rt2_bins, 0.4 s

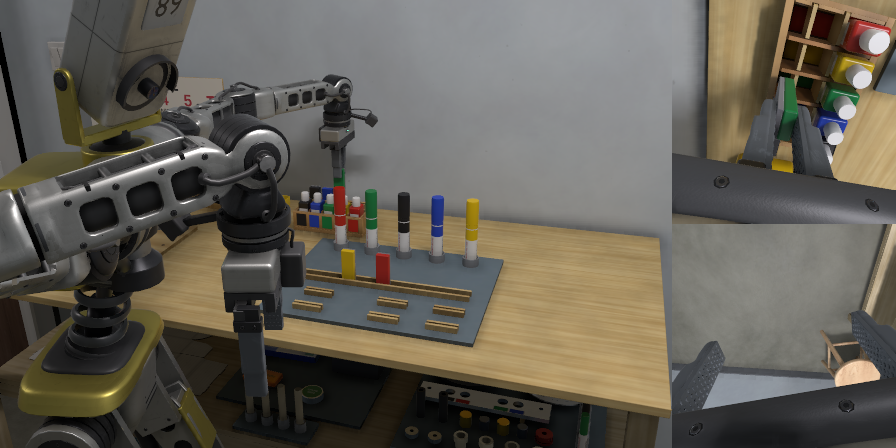R 301 -364 1127, 0 0 -100, 0 100 0, 110. L 315 720 954, 0 1 -100, -32 -95 -1, 15. Base. Camera 423 -987 1524, -7 92 -38, 100 6 -4

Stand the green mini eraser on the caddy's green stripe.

0 128 128 128 128 128 128 0 128 129 122 128 128 128 236 128 128 128
